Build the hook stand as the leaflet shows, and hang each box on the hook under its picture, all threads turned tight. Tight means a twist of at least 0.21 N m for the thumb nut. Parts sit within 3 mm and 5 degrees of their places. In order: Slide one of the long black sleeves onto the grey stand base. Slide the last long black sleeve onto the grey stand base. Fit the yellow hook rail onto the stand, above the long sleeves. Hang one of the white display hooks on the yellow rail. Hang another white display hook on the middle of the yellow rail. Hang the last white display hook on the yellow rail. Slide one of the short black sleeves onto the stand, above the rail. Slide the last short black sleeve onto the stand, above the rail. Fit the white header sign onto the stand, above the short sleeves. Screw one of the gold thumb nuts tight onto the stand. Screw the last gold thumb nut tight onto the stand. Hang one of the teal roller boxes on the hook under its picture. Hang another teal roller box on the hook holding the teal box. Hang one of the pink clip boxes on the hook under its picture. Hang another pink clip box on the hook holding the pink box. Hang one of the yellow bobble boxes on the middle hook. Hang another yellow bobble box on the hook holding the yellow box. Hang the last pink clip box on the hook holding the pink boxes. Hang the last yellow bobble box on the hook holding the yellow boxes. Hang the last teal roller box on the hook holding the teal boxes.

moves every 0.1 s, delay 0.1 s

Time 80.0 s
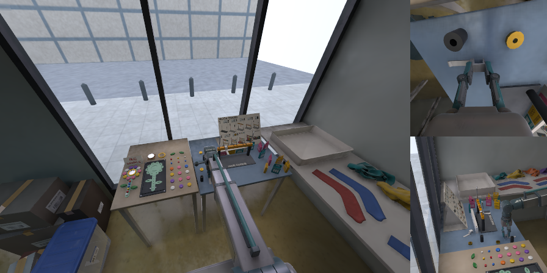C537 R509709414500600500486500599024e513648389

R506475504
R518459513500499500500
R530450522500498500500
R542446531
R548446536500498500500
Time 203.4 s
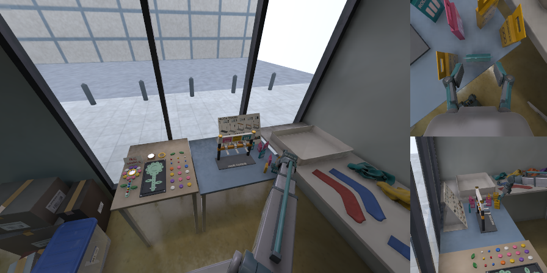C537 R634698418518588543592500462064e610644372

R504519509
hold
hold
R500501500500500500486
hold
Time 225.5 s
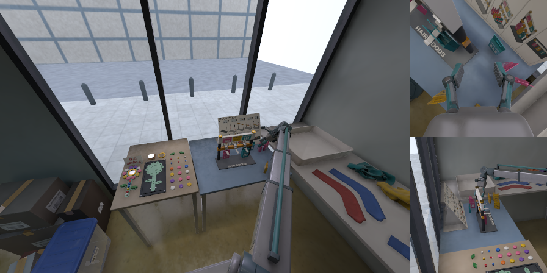C537 R617680470454585523545500590064e628631431

R554521546499462496500
R542516536499470497500
R529512525500479498500
R516507513500488499500
hold
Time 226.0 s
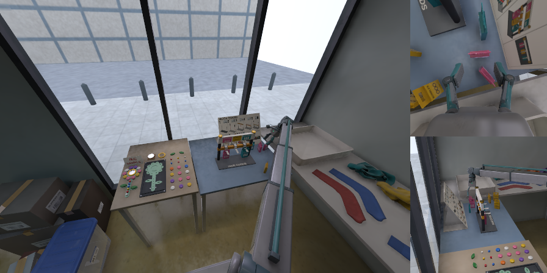C537 R635688486453588500501500600064e650636463

R502501502
hold
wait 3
R494511499
R488522499
R483532499
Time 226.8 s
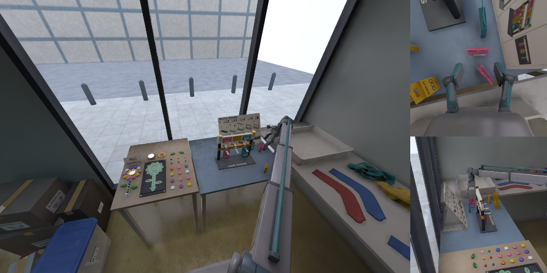C537 R636689487453588499498500600064e651638466

R482533500500501499500
R483532500
R485528499
R490519500500500500500
R493514499500500502486
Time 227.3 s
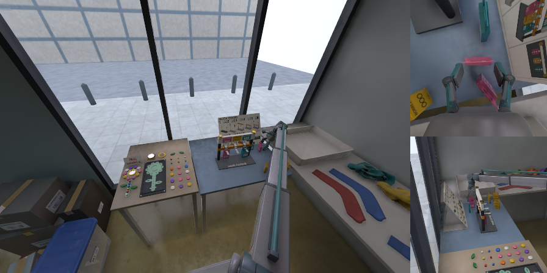C537 R630700487454589500499500600064e644648465

hold
R500500500
hold
hold
hold
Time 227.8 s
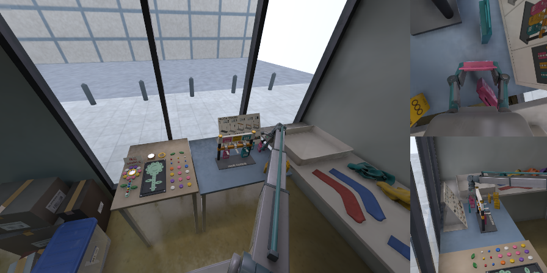C537 R628704487453588500499500600051e643651465

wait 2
R498487497500502500500
R494474490500506499500
R483463472500518498500
R472462453499531498500
R461467438499540498500
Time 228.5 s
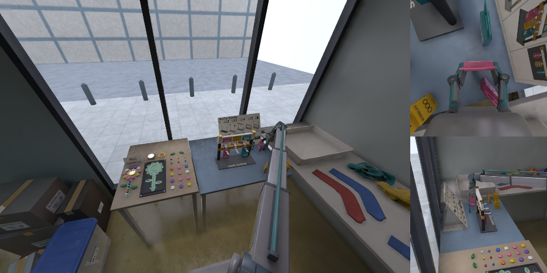C537 R626698484454589503506500600051e641645460

R454474431499542498500
R449482430499541498500
R446488431500539499500
R441494435500537499500
R436497440500534500500
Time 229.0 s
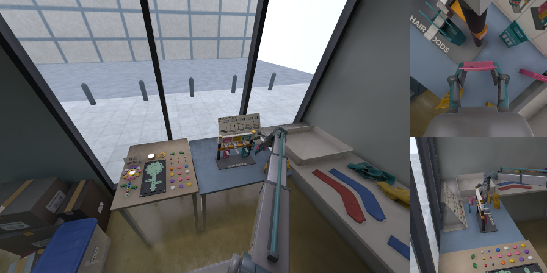C537 R608687457465590525559500581051e617635420

R429501450500532501500
R422504461501530501500
R417507474501527501500
R414509484502525501500
R417509492502522502500
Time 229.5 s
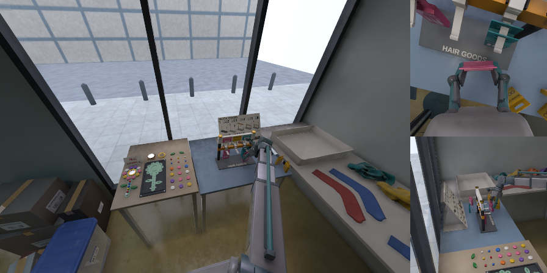C537 R578688437480590539588499547051e582635392

R424509497502519502500
R440507500502514501500
R458506502502509501500
R477503502501505501500
R489501501
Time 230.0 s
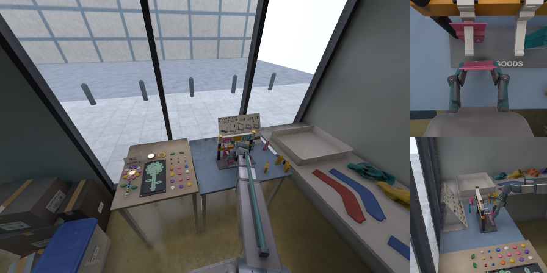C537 R550691436490589545597499523051e553639385

hold
hold
R500500500
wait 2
R500503503
R499506506500501500500
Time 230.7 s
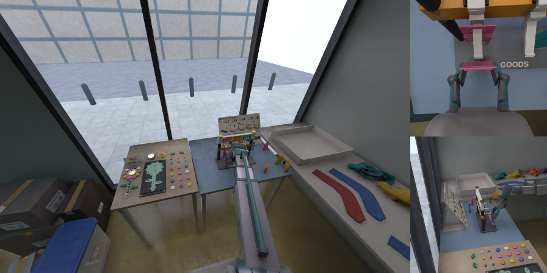C537 R547691436490588546598500521051e550639385

R498506510
R497504512
R497502515
R497502518
R496502519
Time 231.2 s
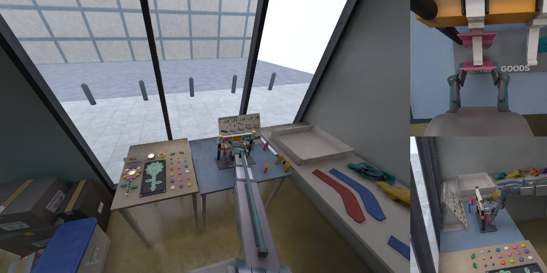C537 R546693440490588546598500520051e550641389

R496502518
hold
R499501506
hold
hold
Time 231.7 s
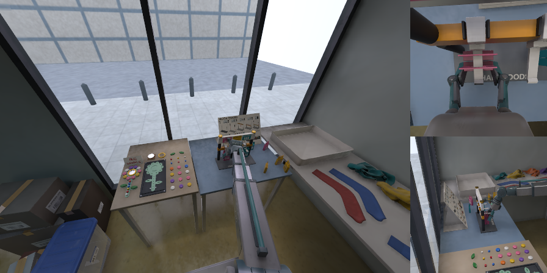C537 R545694446490588546598500520051e549641395

hold
R500500500500500499510
hold
hold
hold
R501494495
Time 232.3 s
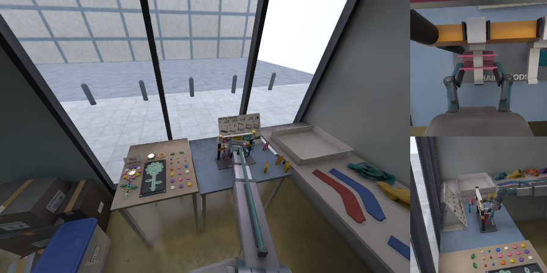C537 R545694446491588546598499520061e548641395

R503484487
R512473475500498500503
R527464465499494500500
R545465462498489500500
R563472465498482500500
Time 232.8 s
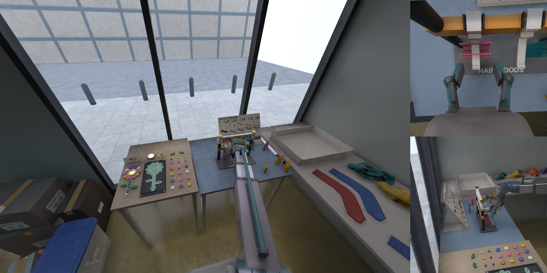C537 R549687439490589545597499522061e552635389

R575482472498477500500
R582488478498473499500
R584494483498471499500
R585501487498469498500
R586509491498468498500
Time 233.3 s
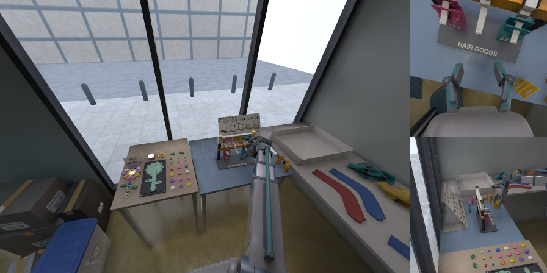C537 R578679428477590538586500551064e582628383

R586516493497468497500
R583519495497469497500
R578521496498471497500
R565519497498476497500
R548514498499482498500
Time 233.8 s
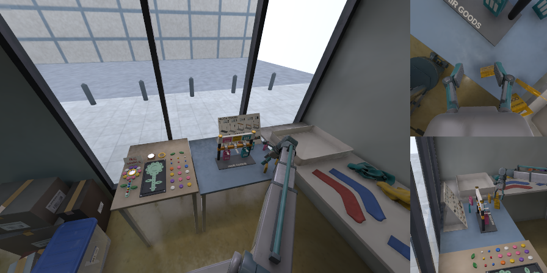C537 R612684425467592522555500583064e618632391

R529509499499489498500
R515505499
hold
hold
hold
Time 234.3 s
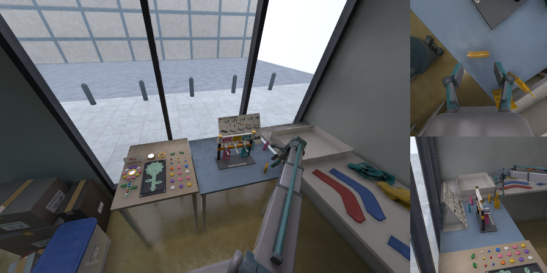C537 R625688424466593515541500591064e631635395

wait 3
R496508502
R493517503
R491525505
R490528505
R490526505
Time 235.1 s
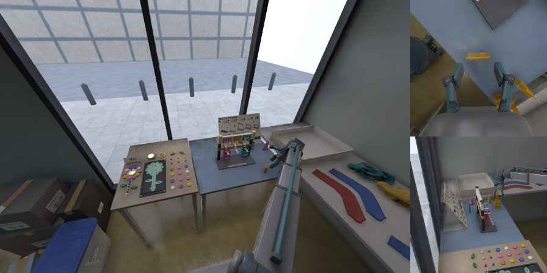C537 R624693425466593515541500591064e629638396

R491523504
R494515503
hold
R499503500
R500501500500500500486
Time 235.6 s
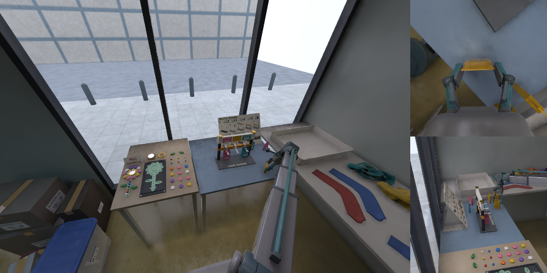C537 R621701427466593515541500591064e627646397

hold
hold
hold
hold
hold
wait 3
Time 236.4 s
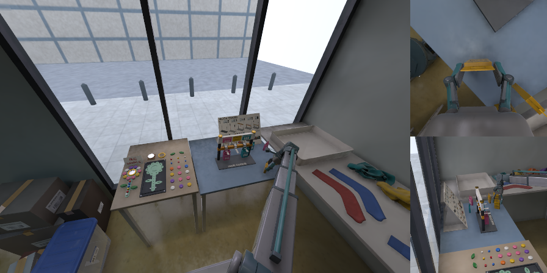C537 R621701427466593515541500591057e627646397

hold
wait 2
R497489500500502500500
R490478502500506500500
R470470508500517500500
R449469513500528501500
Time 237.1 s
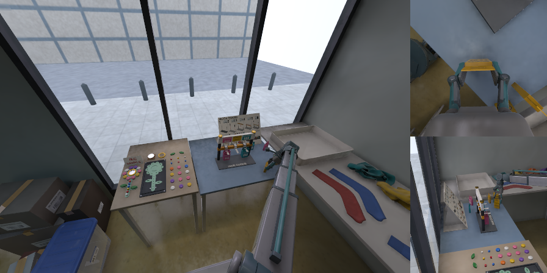C537 R620698427466593516543500590051e625643397

R432475518502536502500
R424482519504538504500
R421490520504538503500
R421494520503537502500
R425497519500535501500
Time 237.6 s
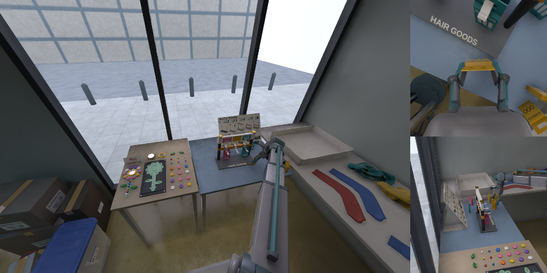C537 R594689434475591532578500562051e598636393

R433499516498532500500
R449500512497525499500
R465500508497518499500
R481500505
R491500502499505500500
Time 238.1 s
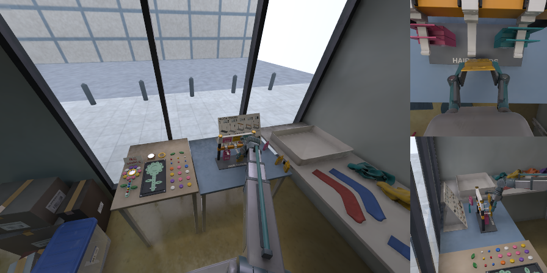C537 R569688440491592537597499525051e569635394

hold
hold
hold
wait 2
R500503503
R499507506
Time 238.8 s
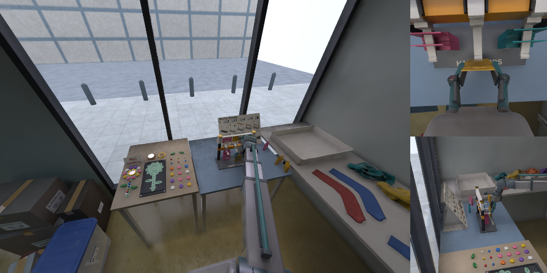C537 R567688440493593537598500521051e566635395

R498507510
R498504513
R497501516
R496501519
R495501522
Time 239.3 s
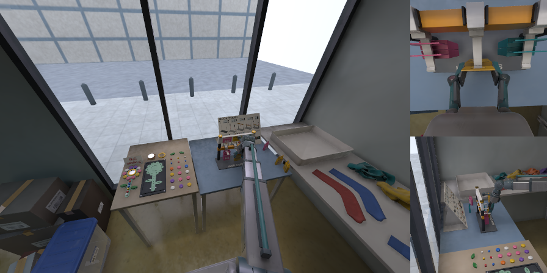C537 R566690445493593537598500521051e565636399

R495501523
R496501521
R496501518
hold
R499500506
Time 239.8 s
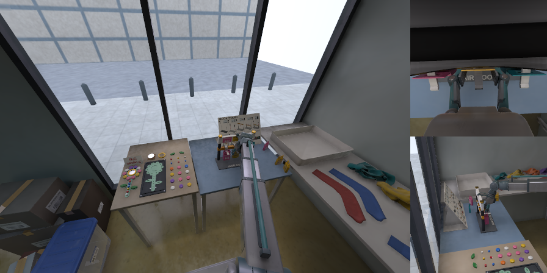C537 R564691453493593537598500521051e564637407

hold
hold
hold
R500500500500500500510
hold
hold
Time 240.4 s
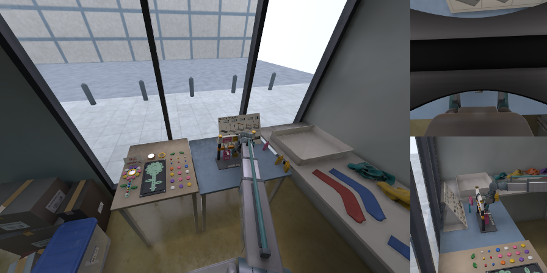C537 R564691454493593537598500521052e564637409

hold
R500498498
R502489491
R504479481
R509471473
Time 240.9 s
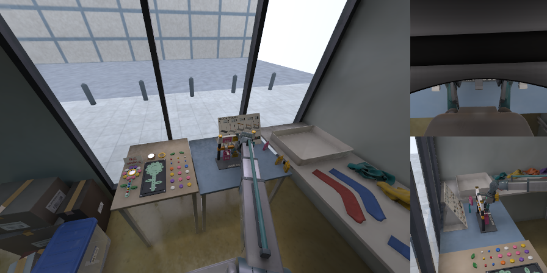C537 R564689453493593537598500521061e564636408

R516468469500500501503
R536473471500499501500
R557481475501498501500
R575491481501498500500
R584498485501497500500
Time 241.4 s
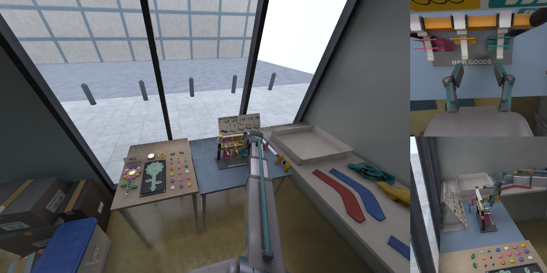C537 R578678442491592537598500522064e573627397

R587504489501497500500
R589508492501497500500
R589511495501497500500
R589513496502497500500
R588515497503496500500
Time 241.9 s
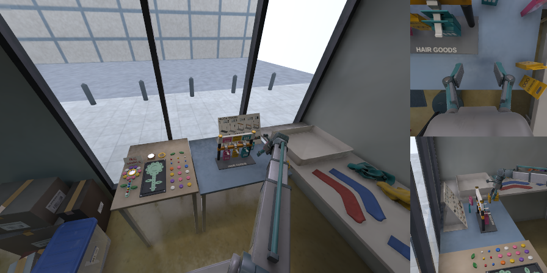C537 R613680438489592538596501526064e604628394

R588516497504496500500
R583515498504496501500
R576513498505496501500
R559511499504497501500
R542508499503498500500
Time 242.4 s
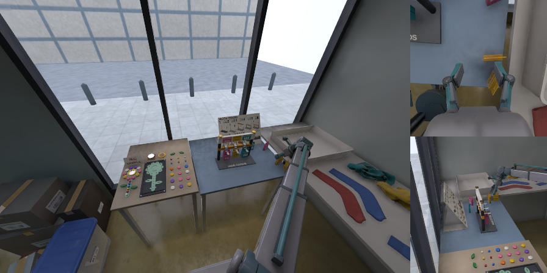C537 R647686437485589543595500532064e638634393

R523504500
hold
R503500500500500500500
hold
hold
hold
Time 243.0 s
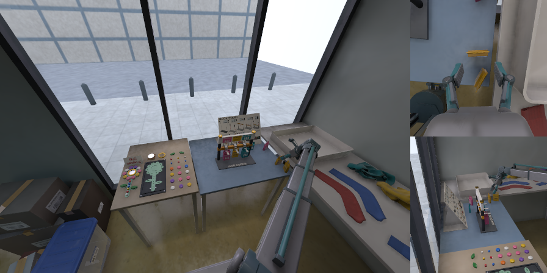C537 R655688437484588544594500533064e648637393

hold
R498509504
R496519509
R495527513
R494529514
R495528513
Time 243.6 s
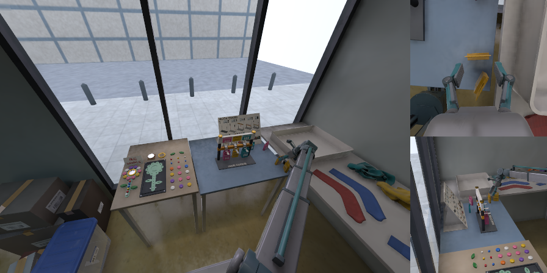C537 R654694440484588544594500533064e648641395

R496524512
R497516508
hold
hold
R500501500500500500486
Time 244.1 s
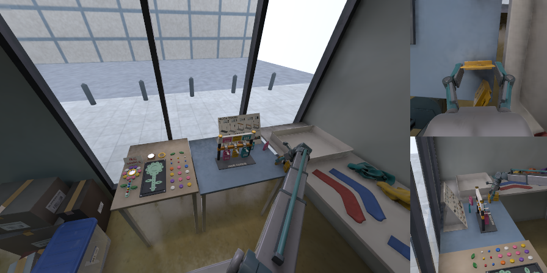C537 R653701443484588544594500533064e646648399

hold
hold
hold
hold
hold
R496488500
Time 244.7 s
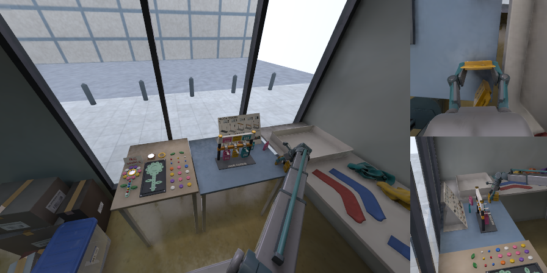C537 R653702444484588544594500533051e646649399

R490476500
R469468500500502500500
R447469499500504500500
R428477498500505500500
R419485497500506500500
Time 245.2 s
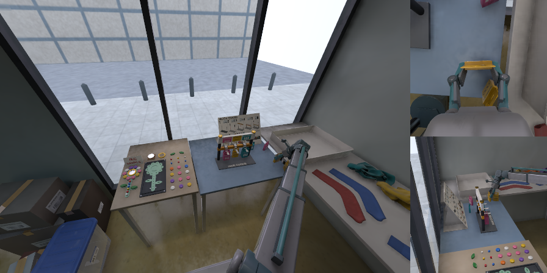C537 R645693444485588544595500532051e638641398

R415493496500505500500
R414497496500505500500
R414498496500504500500
R415499496500503500500
R415499496500503500500
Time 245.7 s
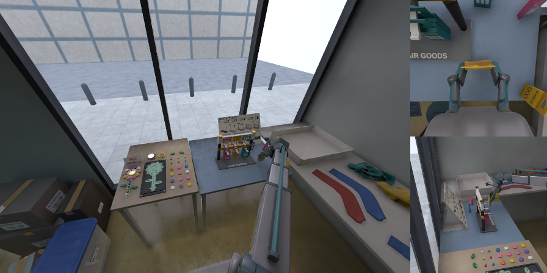C537 R611689442489589545597500524051e606638394

R415500496
R419499496500502501500
R427499497
R444499498
R461500498
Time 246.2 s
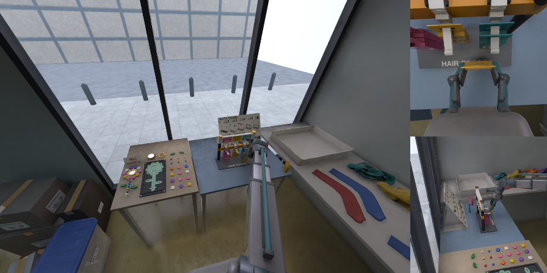C537 R577689441491589545598500521051e575637391

R479500499501500500500
hold
R497500500
hold
hold
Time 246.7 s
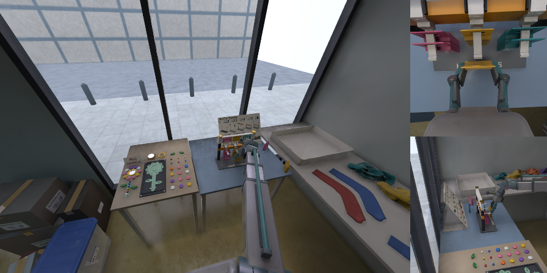C537 R567689440491588546598500521051e567637389

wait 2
R500504502
R499507505499500501500
R498507509
R497504512
R497502516
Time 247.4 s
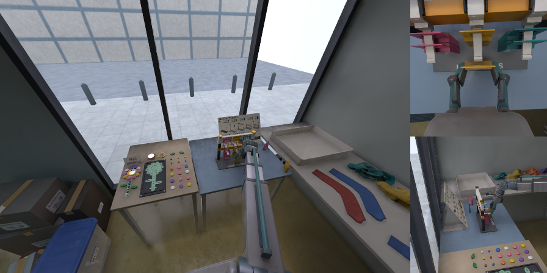C537 R566691441490588546598501521051e567639391

R496501518
R496502519
R497502517
R498501512
hold
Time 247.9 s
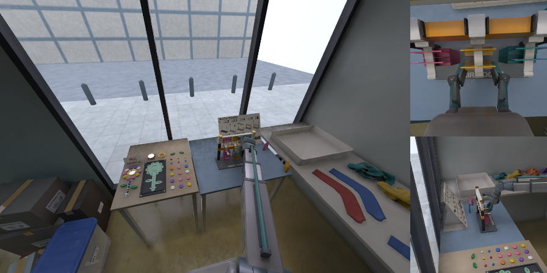C537 R565691448490589545598501521051e566639398

hold
hold
hold
R500500500500500500510
hold
hold
